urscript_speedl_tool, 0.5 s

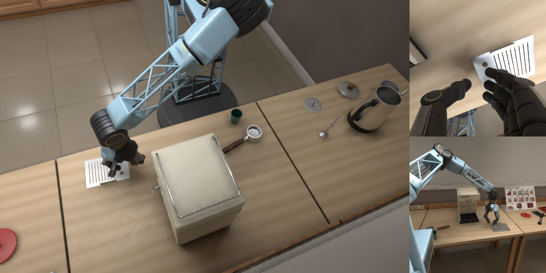R -239 894 411, -4 99 10, -99 -6 13, 26, tips 0 -26 175, 30 24 178, 0 23 178, -30 23 178. Base. Camera 958, 5 86 51, 100 -6 0

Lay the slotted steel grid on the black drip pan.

speedl(in_tool([0.092, 0.063, -0.025, -0.11, -0.13, 1.21]), a=5)
rq_move(211)
set_thumb([0.000, 0.000, 0.000])
set_index([0.000, 0.000, 0.000])
set_middle([0.000, 0.000, 0.000])
set_ring([0.000, 0.000, 0.000])
set_base([0.000, 0.000, 0.000])
